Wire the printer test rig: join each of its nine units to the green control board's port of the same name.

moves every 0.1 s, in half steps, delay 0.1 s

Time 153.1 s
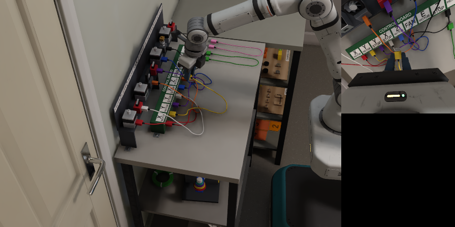C547 R501801566484598511553499585018e597714553

R427504417500464502500
R419510440498464502500
R412514463498466502500
R421518485500476502500
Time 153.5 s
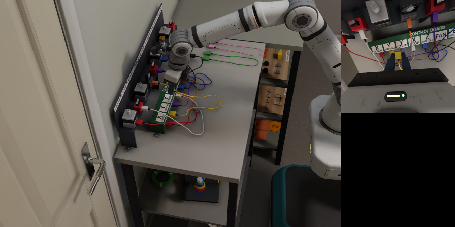C547 R484803552481598506530500595018e584722549

R438518497500486502500
R457514503
R471512507
R485508506
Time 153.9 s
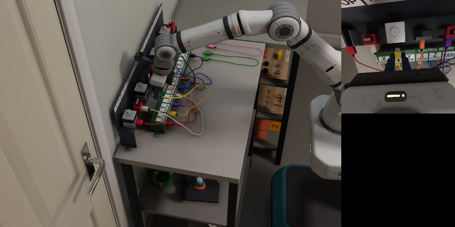C547 R474806552480598505524500597018e576729549

hold
hold
hold
hold
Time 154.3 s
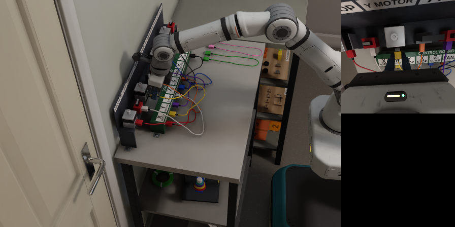C547 R473806553480598505524500597018e575729550

hold
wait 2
R496498500500500498500
R492498501500500496500
R488500503
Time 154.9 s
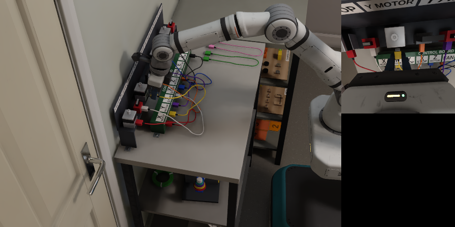C547 R472806553481598505524500597018e574731550

R490500503
R490498503
R488500503500500502500
R485500504
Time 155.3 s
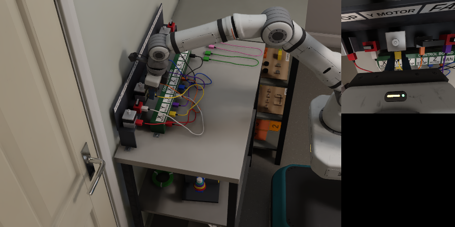C547 R471806553482598505524500597018e572733550

R483500506502500504500
R479500508501500506500
R475500507
R471500509
